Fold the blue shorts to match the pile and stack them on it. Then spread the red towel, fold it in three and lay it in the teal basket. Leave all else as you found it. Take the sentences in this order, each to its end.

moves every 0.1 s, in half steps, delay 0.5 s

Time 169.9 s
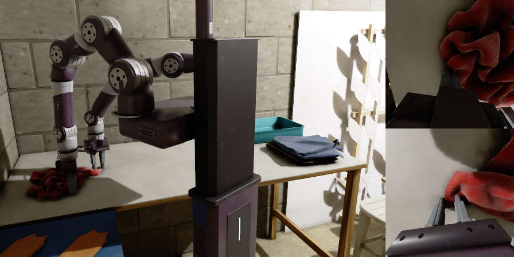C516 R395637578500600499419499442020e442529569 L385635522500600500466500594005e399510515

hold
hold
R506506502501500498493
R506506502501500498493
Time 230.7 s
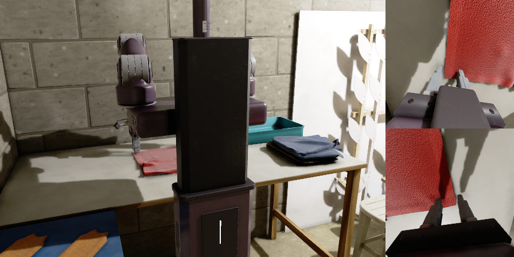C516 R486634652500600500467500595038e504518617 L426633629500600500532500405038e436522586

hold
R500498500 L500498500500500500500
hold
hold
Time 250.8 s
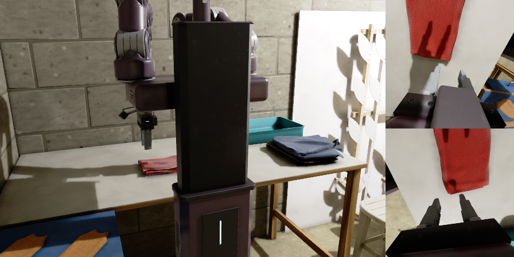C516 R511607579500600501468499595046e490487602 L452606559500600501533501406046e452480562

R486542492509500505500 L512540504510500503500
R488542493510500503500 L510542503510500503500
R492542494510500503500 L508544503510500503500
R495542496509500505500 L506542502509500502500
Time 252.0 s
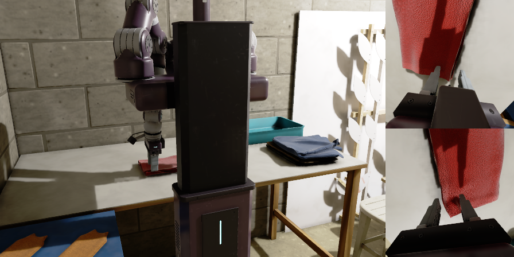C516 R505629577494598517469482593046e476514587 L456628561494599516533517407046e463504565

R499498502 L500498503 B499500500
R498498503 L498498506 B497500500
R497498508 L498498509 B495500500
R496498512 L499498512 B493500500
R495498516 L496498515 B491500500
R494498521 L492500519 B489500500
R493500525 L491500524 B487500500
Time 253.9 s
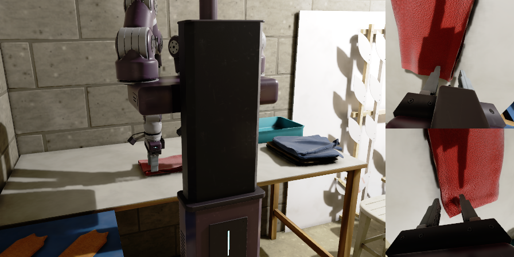C516 R505629577494598516469483593046e490507584 L456628562494598516533517407046e460502555

L499498504 B497500500
hold
hold
R501502498 L500502500
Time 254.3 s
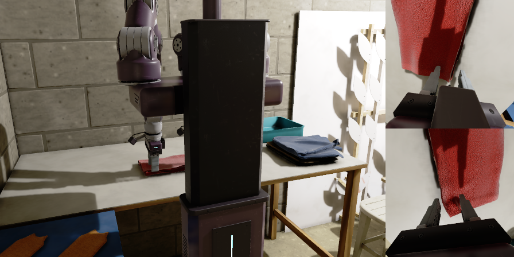C516 R505629577494598516468483593046e493506582 L456628562494598516533517407046e460502552

R501504498 L500504500
R501508498 L501508498
R501512498502498501500 L500510500503500500503
R502514501 L498512499
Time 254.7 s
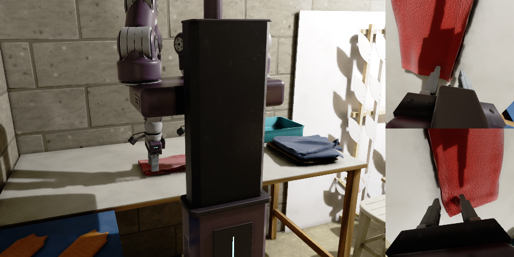C516 R505629577494598517469483593046e494505582 L456628562494598516533517407046e460502551

R502512501 L498512499502500501500
R500510500503500500500 L499508502
R501506498 L500506500
hold
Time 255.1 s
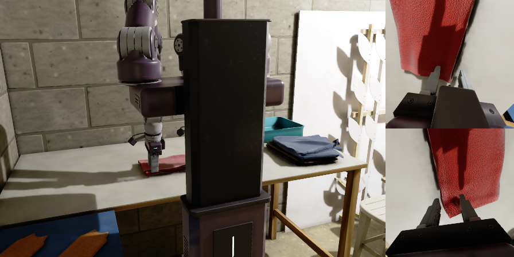C516 R505630577494598517468482593046e494507582 L456630562494598516533517407046e460504551

hold
hold
R500500500 L500500500
R500502500 L500502500
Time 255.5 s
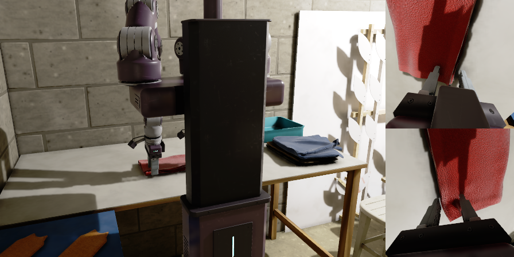C516 R505633577494598518468481593046e494510582 L456632562494598517533519407049e460507552

R500504500 L500504500
R500504500 L501504498
R500504500 L501504498
R501504498 L500504500
R501504498 L500504500
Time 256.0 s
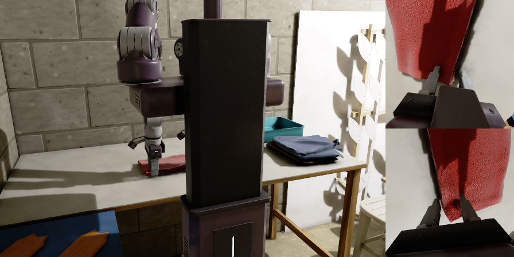C516 R505633578494598518468481593046e494510582 L456633562494598517533519407049e460507552

R500504500 L500504500
R500504500 L501504498
R500504500 L501504498
R500504500500500500496 L500502500502500501493
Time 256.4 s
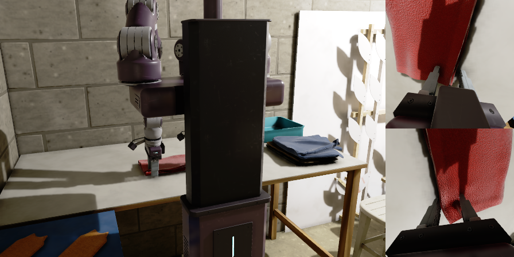C516 R505634578494598518468481593046e494511582 L456634563494598517533519407049e460508552

R500504500
R500504500
L501502498
R501504498500500500494 L501502498498500499494
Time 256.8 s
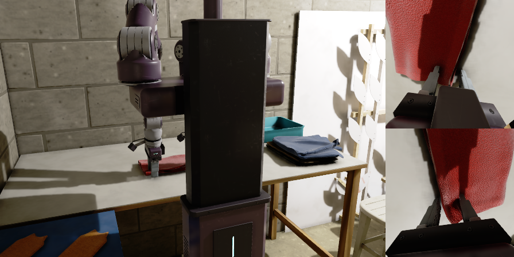C516 R505636578494598518468481593046e494512582 L456635563494598518533519407049e460509552

hold
hold
L501502498
L501504498
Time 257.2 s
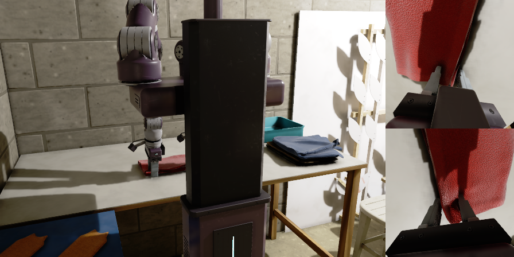C516 R505636578494598518468481593042e495513582 L456635563493598518533520407042e460510552

R502504497 L501504498500500500497
L501502498500500500490
hold
L500504497498502499508
hold
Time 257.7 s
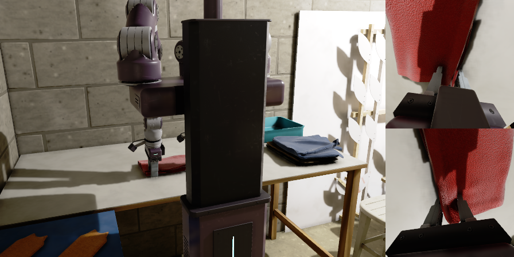C516 R505636578494598518468481593036e494513582 L456635563493598518533519407036e460510552

L501504498
hold
hold
hold
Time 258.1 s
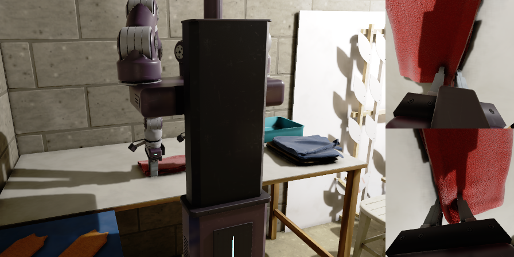C516 R505636578494598518468481593036e495513582 L456635563493598518532519407034e460510552

L501502498
hold
L501504498
hold
hold
hold
R501506498
hold
R502504497
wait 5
R501506498
hold
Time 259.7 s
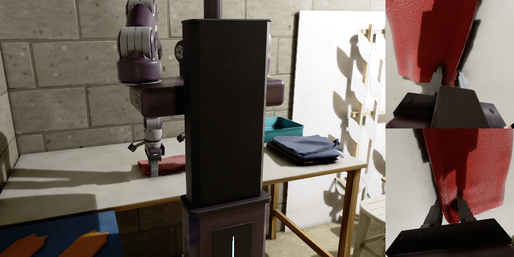C516 R505636578494598518468481593036e495513582 L456635563494598518532519407036e460510552

R502504497
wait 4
R501506498
hold
R502504497
hold
hold
hold
R501506498
hold
R502504497
hold
hold
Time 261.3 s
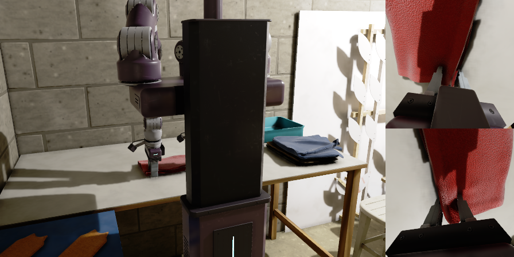C516 R505636578494598518468481593036e495513582 L456635563494598518532519407036e460510552

hold
R501506498
hold
R502504497
R502504497500500500493 L501504498500500500494
hold
R502506497
hold
R502504497497500500493 L501506498498500499493
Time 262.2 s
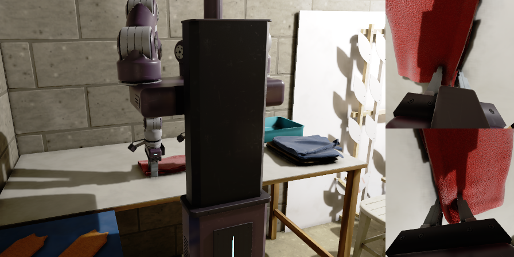C516 R505636578494598518468481593036e495513582 L456635563494598518532519407036e460510552

L501504498
hold
hold
R504504495498500499492 L500504497500500500491
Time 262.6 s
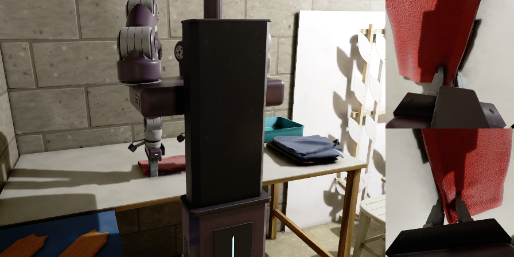C516 R505636578494598519468480593030e494513582 L456635563493598519532520407030e460510552

hold
R502506497
L500506497497500500500
R502506497498500499491 L500506497497500500491
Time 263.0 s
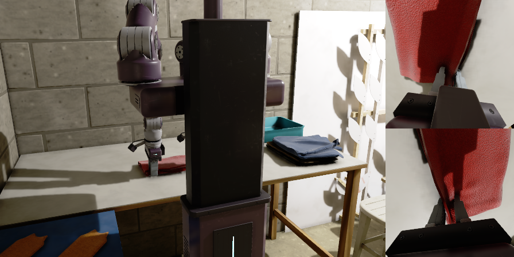C516 R505636579493598518468480593024e495513582 L456635563494598519532520407025e460510552

R502506497498500499491 L501504496498500499491
R501506498500500500493 L502506494498500499495
R501506498500500500493 L502506494497500500495
R501506498498500499495 L501506496
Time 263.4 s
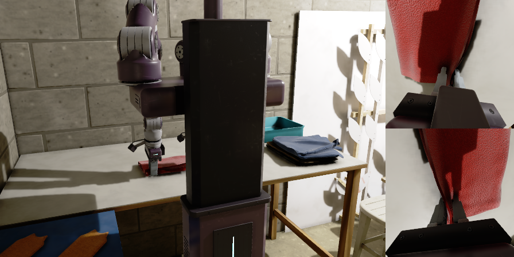C516 R505636578493598518468480593019e495513582 L456635563494598519532520408018e460510552

R501506498498500499495
R501506498500500500495
hold
hold
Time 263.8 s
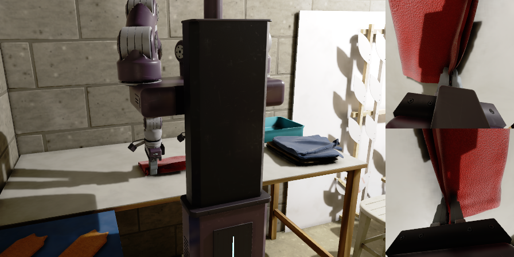C516 R505635578493598519468480593010e495512582 L456635563494598519532520408008e460509552

hold
hold
R500506497 L501504496
hold
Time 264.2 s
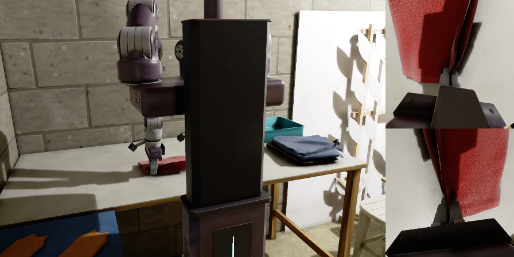C516 R505635578494598519468480593009e495512582 L456635563493598518532520407008e460509552

R501504498 L501502496
R501504498497498500500
R500504500494498498500 L501502496497500498500
R499502502491500498500 L500500497492500497500
R498498503490500497500 L499496502491502495500
R498492506488500496500 L498490506488502496500
R497482510487500495500 L497480510487500495500
R496474515487500495500 L496474512487500495500
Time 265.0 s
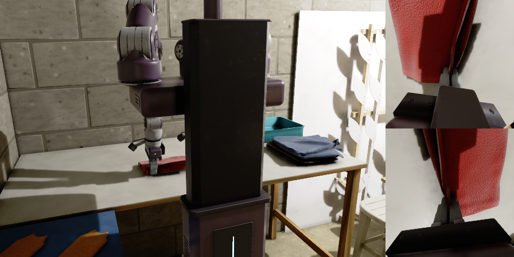C516 R505635578493598518467481593009e495512582 L456635563493598518532519407008e460509552

R495468516487498495500 L495468516488500496500
R495462519488500496500 L494462518487500497500
R491456524490500497500 L493456525490500497500
R491454528492500497500 L492456527492500497500
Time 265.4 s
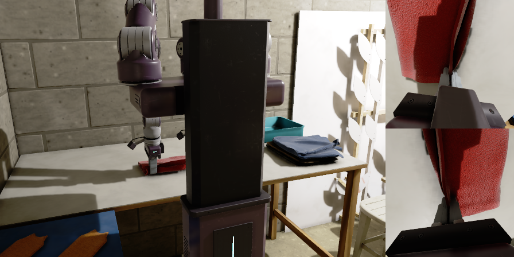C516 R505634579496599511467489594008e497507585 L455633564496599511532512406008e457506553

R489452530 L491454528
R491452528 L491454528
R489452530 L489454530
R490454533 L491454528
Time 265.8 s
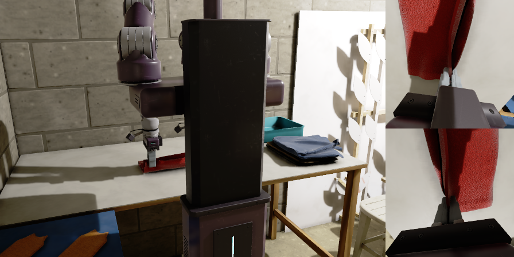C516 R503626584499600502467498594008e500498588 L454626568499600502533503405008e455499559

R489458530 L492460527
R493466525 L491466524
R496468522 L493470522
R495464526e508486499 L495464526e496472515
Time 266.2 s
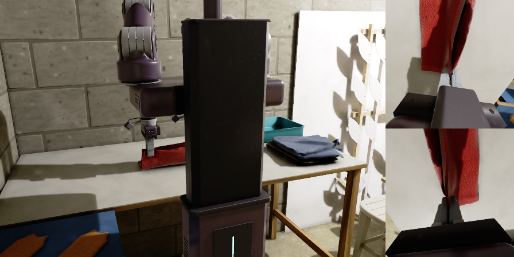C516 R501617590500600499467501594008e502488588 L452617575501600500533500405008e453490563

R495458532 L497458533
R499456537 L499458537
R500456538 L502458537
R505458539 L506458538
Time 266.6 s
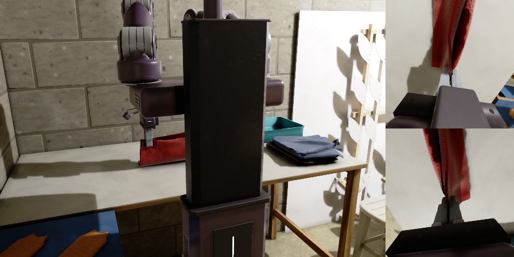C516 R499609596500600499467501594008e505481588 L449609580500600500533500405008e452483562

R508458542 L508460539498500499500
R511460541 L512462540
R512462543 L515462540
R514464544 L516462541
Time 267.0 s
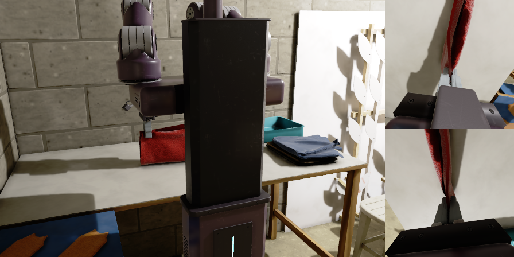C516 R498600604500600499467501594008e509474588 L449600588500600500533500405008e452477564

R517464544 L519464540
R518466542 L519466540
R518466542 L520468539
R516470538 L518470535
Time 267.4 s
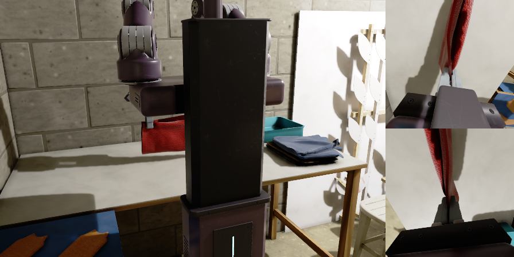C516 R500592612500600499467501594008e514470589 L451592596501600500533499405008e454473563

R514472534 L517472534
R513476528 L513476528
R510478523 L511480521
R508482519 L510484516
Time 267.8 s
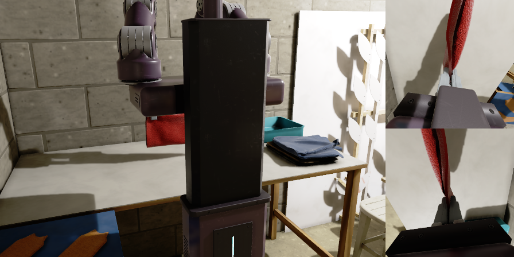C516 R503585622500600499467501594008e519467590 L454585605500600500533499405008e457471564

R506486515 L507486513
R504490508 L504490508
R503494502 L502494504
hold
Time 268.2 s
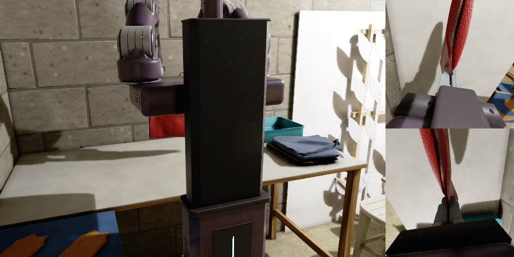C516 R506580629500600499467501594008e522466591 L458579612500600499533499406008e458471564

hold
hold
hold
hold
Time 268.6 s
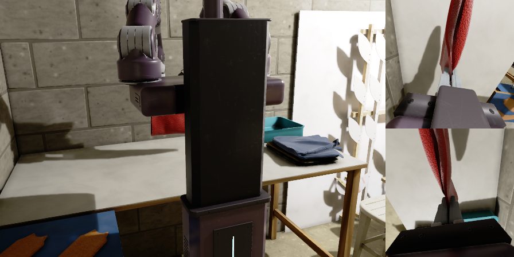C516 R507578633500600499467501594008e523466591 L459577615500600500533499406008e459472565

R498498496
hold
hold
hold
